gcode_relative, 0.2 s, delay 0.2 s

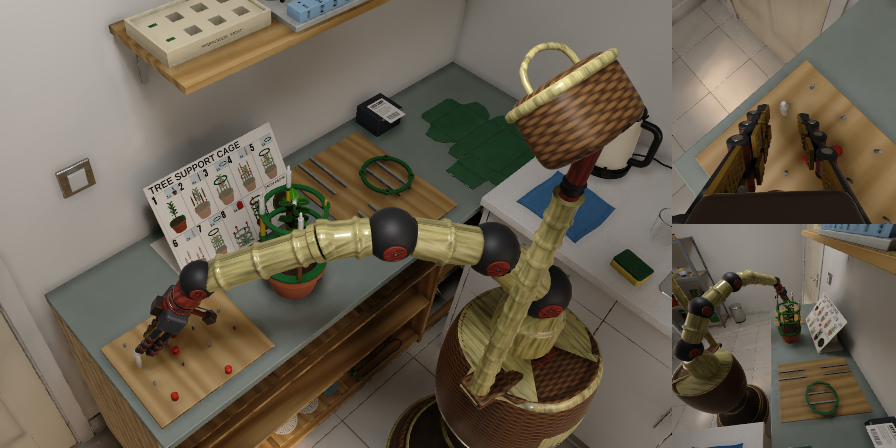R 458 817 124, 25 44 -86, 87 -49 0, 32. Camera -411 935 1463, 54 -39 -75, -53 -85 6

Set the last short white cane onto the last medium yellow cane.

G91 G1 X8.0 Y14.0 Z-24.6
